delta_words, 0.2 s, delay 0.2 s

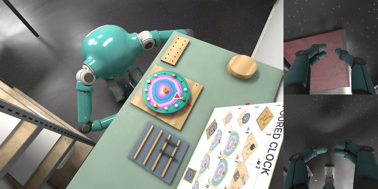R -204 1365 374, 2 100 0, -83 1 -56, 15, tips 0 -17 130, 12 16 131, -12 15 131. L 310 1463 796, -1 100 1, -84 0 -55, 22, tips 0 20 146, 12 -19 146, -12 -19 146. Base. Camera 1594, -9 90 42, 100 10 0

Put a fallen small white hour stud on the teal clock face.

R right 0 tipaway 0 open 1t500499500i500500499m500500500 L down 1 tipaway 0 close 1t500500500i500500500m500500500 B567525473
